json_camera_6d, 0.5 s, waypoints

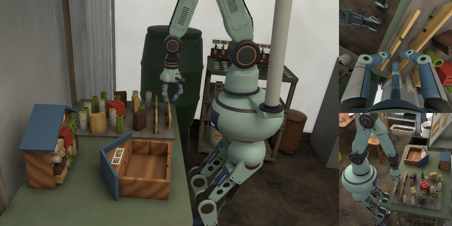R -1 -66 1234, -6 90 43, -100 -3 -6, 23, tips 0 -20 147, 17 10 147, -17 10 147. Base. Camera 581, 7 -90 -43
{"arm": {"position": [-0.001, -0.066, 1.234], "rotation": [0.042, 0.434, -0.900, -0.997, -0.034, -0.062], "gripper": 0.023, "thumb": [0.000, -0.020, 0.147], "index": [0.017, 0.010, 0.147], "middle": [-0.017, 0.010, 0.147]}, "base": [0.000, 0.000, 0.000]}

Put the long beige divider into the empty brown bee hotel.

{"arm": {"position": [-0.006, -0.022, 1.256], "rotation": [0.034, 0.430, -0.902, -0.997, -0.047, -0.060], "gripper": 0.023, "thumb": [0.000, -0.020, 0.147], "index": [0.017, 0.010, 0.147], "middle": [-0.017, 0.010, 0.147]}, "base": [0.000, 0.000, 0.000]}
